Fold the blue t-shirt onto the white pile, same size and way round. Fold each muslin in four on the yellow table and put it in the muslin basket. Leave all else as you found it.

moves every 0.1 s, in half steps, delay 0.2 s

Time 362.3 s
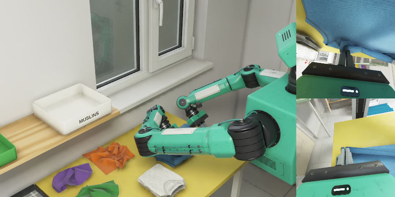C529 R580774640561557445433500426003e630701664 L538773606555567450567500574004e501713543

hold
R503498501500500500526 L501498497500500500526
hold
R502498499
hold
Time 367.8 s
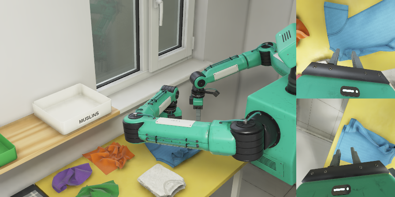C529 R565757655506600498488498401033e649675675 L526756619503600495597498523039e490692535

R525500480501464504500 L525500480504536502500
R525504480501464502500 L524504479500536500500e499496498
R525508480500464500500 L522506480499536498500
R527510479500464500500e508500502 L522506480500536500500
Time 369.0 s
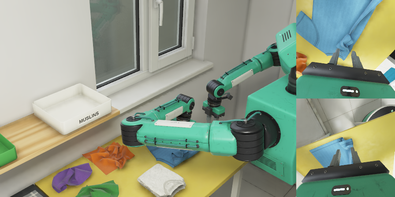C529 R581763643500600500561500421033e662677677 L540761607500600500585500448039e488692531

R512508489500484500500 L512506492500516500500
R510506490500488500500 L510506493500512500500
Re494496499
L502500496500502500500
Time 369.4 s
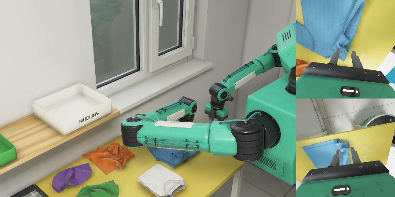C529 R584766641500600500572500431033e664678677 L543763605500600500576500435039e488693531

L501498497
hold
hold
hold
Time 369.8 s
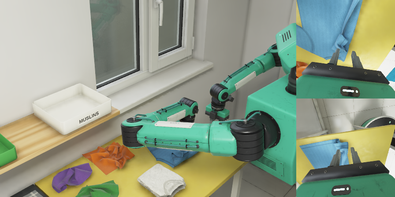C529 R585766640500600500574500433033e664677677 L543764605500600500574500433039e489694531

R504498495503500501503 L501498497502500503500
R506498491505498504500 L502498496506500505500
R506500488507498507496 L504498495507500507500e498490501
R506500488508500509500 L505498494508500509500
R506500488510500510500 L507498495510500510500
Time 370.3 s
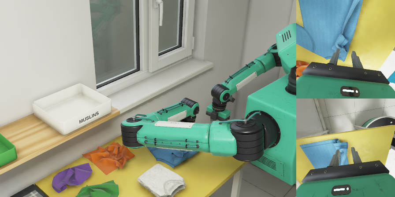C529 R585766639498600502575503433036e664677677 L543764604497600503574504433039e488694531

R508500487511500512500 L505500494511500512500
R507500485512500514500 L504500495512500514500
R505502487513500515500 L504500495513500515500
R505504489513500515500 L504502495513500515500
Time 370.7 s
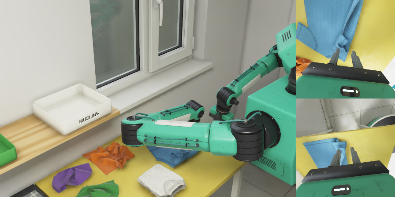C529 R587767637489599510574514434032e666678677 L544764603489599510574515434039e488692531

R503504491514500517500 L504502495515500514500
R503506491514500517500 L504502495516500516500
R502506492514500517500 L502504496514500517500
R500506493516500516500 L503504498514500517500
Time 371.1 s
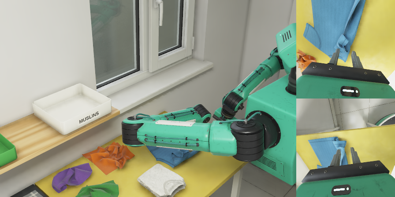C529 R587768635477595520571530436032e668681677 L545764603478595520571530437039e489693532

R501508494516500516500e495522496 L503504498516500516500
R500508493514500517500e498522497 L501504497516502516500
R498508494514500517500 L501506497514500517500
R498510497513500515500 L502508499513500515500
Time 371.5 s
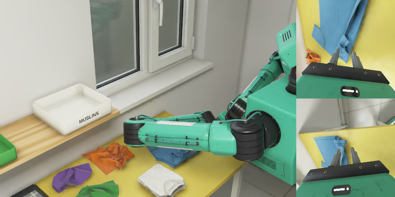C529 R588770634466589531566546441032e668686677 L545766603466589531566546441039e490695534

R497512499511500512500 L498508501510500510500
R492516503 L493512505505500507500
R487520509 L488518508
R485520513 L484522511
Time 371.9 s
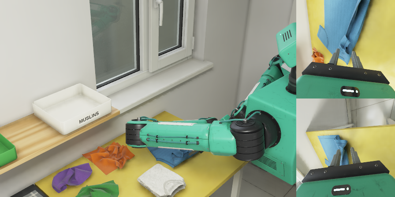C529 R587772634457582538561557445032e668692676 L545768603458582538561557445039e492698536

R486520515 L484520511
R488516511 L488518511
R491512508 L491514508
L495506503
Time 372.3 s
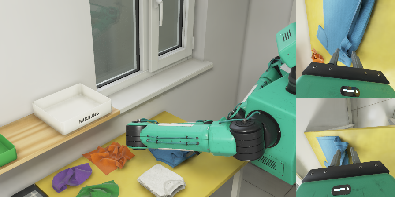C529 R583777637458582538561557445032e667694675 L541773606457582538561557445039e492699535

hold
R501498497
hold
hold
hold
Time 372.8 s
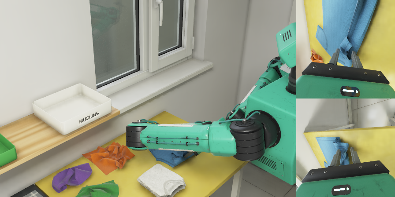C529 R582778638457582538561557445032e667695675 L540774607457582538561557445039e492700535

hold
L499498498
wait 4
R501498497500500500493 L502500499500500500493
hold
R502498499500500500493 L502498499500500500493
L501498497502500499493
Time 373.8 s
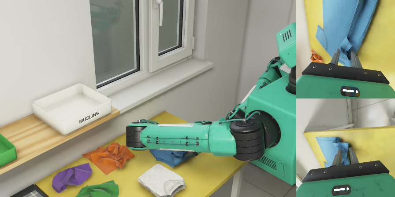C529 R582778638457582538561557445025e667695675 L540774607457582538561557445032e492700535

R502500499501500502493 L499498498502500499493
L499498498500500500493
R501498497500500500496 L502498499500500500493
L502498499500500500493
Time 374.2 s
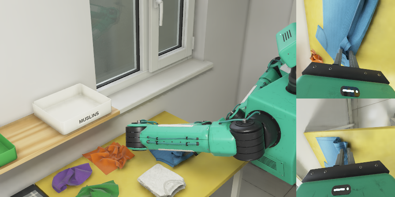C529 R583779638457582538561557445011e667695675 L540774607458582538561557445018e492700534

R499498498500500500497 L502498499500500500494
L502498499500500500496
L501498497500500500497
Le501494504
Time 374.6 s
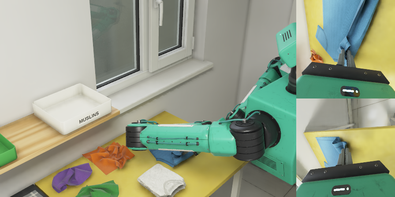C529 R582779638457582538561557445002e667695675 L540774607458582538561557445005e492700535

L501498497501500502497
R502498499502500499504 L502500499
L502500499500500500500
R501498497500500500500 L501498497500500500504
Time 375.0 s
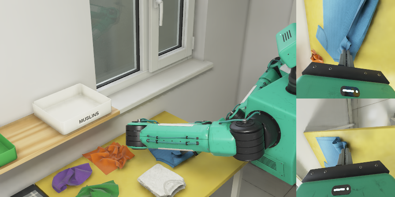C529 R582779638457582538561557445002e667695675 L540774607457582538561558445002e492699535

Re496494501
hold
hold
hold
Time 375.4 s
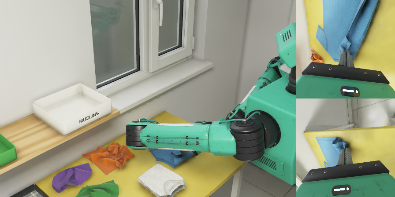C529 R582779638457582538561557445002e666694675 L540774607457582538561557445002e492699535

L500498500
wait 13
R503496498 L503494498499500498500
R503494498499500498500 L505486494
R505492497498500497500 L507480493498500497500
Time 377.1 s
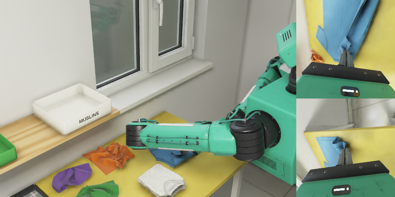C529 R582779638457582538561557445002e666694675 L540774607457582538561557445002e492699535

R505492497497500495500 L509478492497500495500
R507492495497500495500 L510474490495500496500
R507490495495500496500 L513472491495500496500
R507490495495500496500 L516474489495500493500
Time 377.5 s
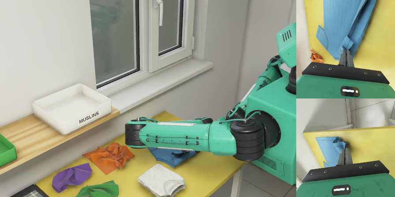C529 R583777637459584536563554444002e666693676 L542770606460584536563554444002e491698535

R508490494495500493500 L517474486495500493500
R507490493495500493500 L519476485494500495500
R507490493495500493500 L520480484494500495500
R508490494494500495500 L522482483495500493500
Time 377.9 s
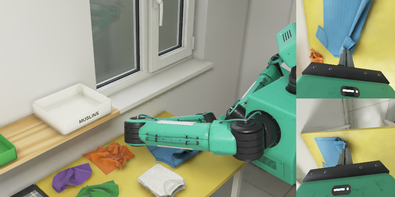C529 R585775636463587533565550442002e667690676 L545764603464587533565549442002e490695535

R508490494494500495500 L524482481495500493500
R508492494495500493500 L525484480495500496500e501492509
R508492494495500493500 L525486480495498496500e503492512
R508494494497500495500 L525488480497500495500
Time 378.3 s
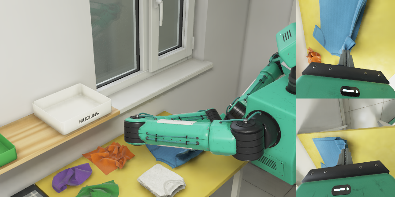C529 R586774635466589529567545440002e668688676 L550760599468590530567544440002e490694535

R507494495497500495500 L524490481497500495500
R507494495497500495500 L524494481497500495500
R505494497497500495500 L520494484496500498500
R504496495 L517496486496500498500
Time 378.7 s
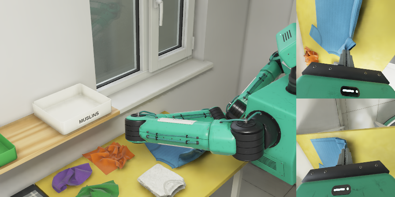C529 R588772635470592527568540439002e668686677 L555758596471592527568540439002e491693537

R502498496499500498500 L514498488
R503498498
L502498496
hold
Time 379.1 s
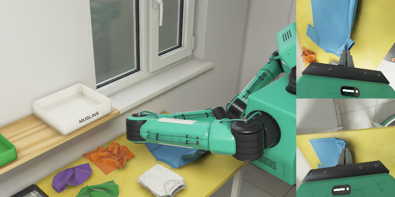C529 R589772634472593525569538438002e668685677 L559758593472593525569538438002e492694538

hold
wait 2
R499498498496500498500 L498496501498500497500
R497496499494500495500 L497492502495500493500
R495496503494500492500 L493490505494500492500
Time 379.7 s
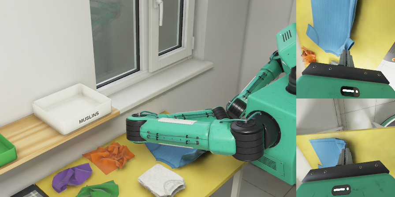C529 R589772634472593525569537438002e668685677 L559758593472593525569537438002e492694539

R495496503493500490500 L490492507492500491500
R493494505490500490500e486478500 L488492508490498490500
R492494506489500488500e487478502 L488488508489500488500
R491494504488500486500 L486488512488500486500
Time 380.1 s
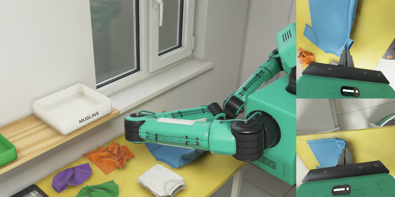C529 R588771635478596520571529436002e667683677 L557756595478596519571529436002e491692536

R492494506487500485500 L485490513487500485500
R493496507487500485500 L483492514486500483500
R490496507486500483500 L483494514486500483500
R490496507486500483500 L481496515486500483500
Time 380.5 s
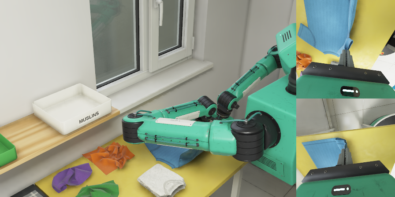C529 R586771637489599510574515434002e664679677 L554754598489599510573515434002e489691534

R491498508483500482500 L480496516486500483500
R491498508483500482500 L478498517483500482500
R488498508485500481500 L478502517483498482500
R488500508485500481500 L476508519483498482500
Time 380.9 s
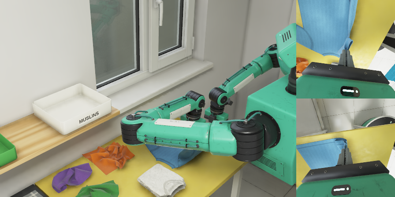C529 R583770639502600498575498433002e660678677 L549753602502600499574497433002e488691532

R490502507484500480500 L475510520485500481500e507506514
R491504508482502481500 L476514521484500480500e510510518
R490504507483500482500 L476516521483500482500
R490504507486500483500 L476518519483500482500
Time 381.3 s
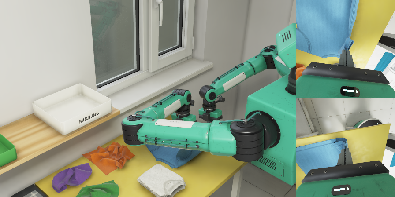C529 R581771641516598486573478435002e654680676 L544755606517598486572478435002e489692533

R490504507486500483500e460516488 L478518517486500483500
R492506506484500484500e463514489 L481522515486500483500
R493506505486500483500 L483524514485500486500
R495508506486500483500 L485526513487500487500
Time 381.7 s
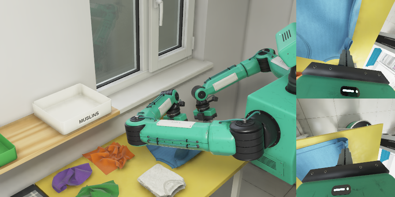C529 R578772643529592474569461439002e647683674 L538760611530592474568460439002e492696537

R495508506487500485500 L485526513488500486500
R495510503488500486500 L488530511489500488500
R495510503489500488500 L488530508489500488500
R497510502490500490500 L492528506490500490500
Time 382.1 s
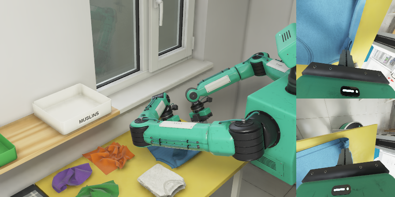C529 R577774645540585464563447443002e640688671 L535766615540584464563446443002e496701543

R497508502493500490500 L495526506493500493500
R498508501494500492500 L495522503494500495500
R500506500495500493500 L495516503494500495500
R500502500 L497508499
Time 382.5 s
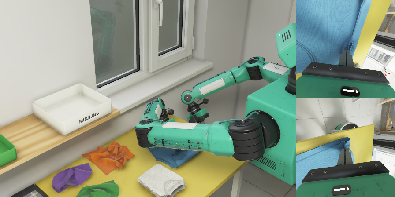C529 R576777646546578458558438447002e635692669 L533773616546579459558438447002e501706548

hold
R502498499500500500500
hold
R502498499500500500526 L502498499500500500526
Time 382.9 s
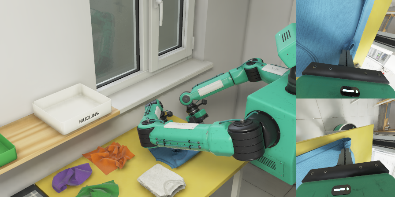C529 R576778646548577457557436449002e633694667 L532774617548577457557436449002e503708550

hold
hold
hold
hold
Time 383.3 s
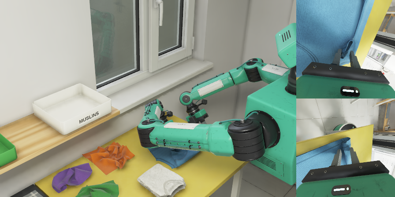C529 R576778646548577457557436449028e633694667 L532774617548577457557436449028e504708550

hold
R499498498 L500498500
R497498502 L495500503
R493498505 L490500507
R488498508 L485500510
R485498510 L485500513
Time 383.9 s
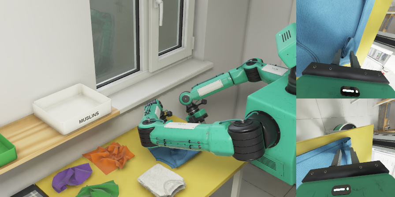C529 R575777647548577457557436449028e633694667 L531775617548577457557436449028e504708551

R485498513 L482502517
R485498513 L480500516
R483498514e473502485 L480498516503500501500
R481498515 L480498516504502502500
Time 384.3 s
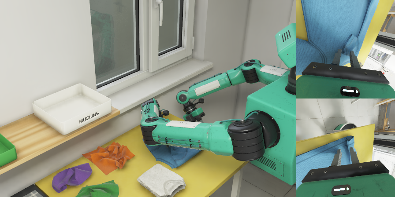C529 R572777649548577457557436449028e630695666 L527775621548576457557436449028e507708554

R482496517503500505500 L480494516509506506500
R484496516508500509500 L482490517513510508500
R484488516511500512500 L482484517516512509500
R484482516511500512500 L484482516518512509500e491478501
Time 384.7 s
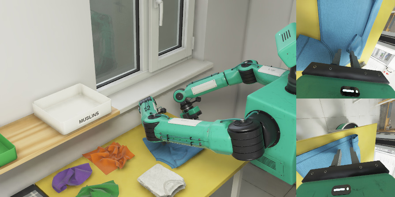C529 R567777653546578458558438448028e626695664 L523775625545580459557440444028e509706558

R484478516512500514500 L483480514518512509500e488474496
R484476516513500515500 L483478514516512509500
R486474515513500515500 L485478513516512509500
R486476515512500514500 L483480514518512509500
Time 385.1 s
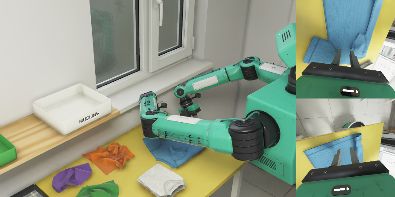C529 R564774657538586465564448443028e628691666 L519771629536587466555451432028e507701557

R484480516513500513500e505480504 L483484514518512509500
R484484516515500514500e501480504 L484490516517512508500
R486492515513500515500e503488505 L482496517517514510500
R485496517512500514500e504492502 L482498517515514511500
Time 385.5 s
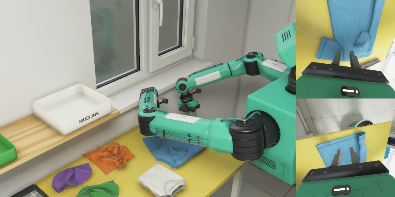C529 R560769661529592474568462438028e631685668 L515768633527593475551465421028e504698555

R487500516512500514500 L484500516512514511500
R486502515512500514500 L483504514512514511500
R486504515512500514500 L485506513512512511500
R486504515511500512500 L485506513512512511500
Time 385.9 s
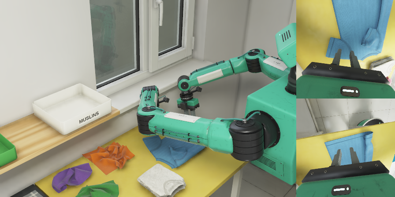C529 R557769665519597483572475435028e633682669 L511768637517597483544477413028e503696554

R487506513511500512500 L485508513511512509500
R489508512510500510500 L486508512511512509500
R491508511510500510500 L488508511510510508500
R491510508510500510500 L490508510510510508500
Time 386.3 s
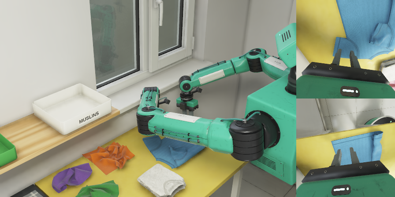C529 R553771668510599491574487434028e635682670 L507770640508599491537488408028e502696554

R491510508507500510500 L490508507507508507500
R493508507506500508500 L490508507506506505500
R495506506506500505500 L493508507506506505500
R495506503505500504500 L495506503505506504500
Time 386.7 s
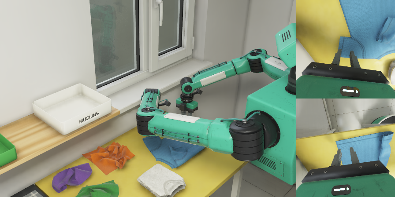C529 R551773671503600497574496433028e636682670 L505772643502600497531496405028e502696553

L497502499
hold
hold
hold
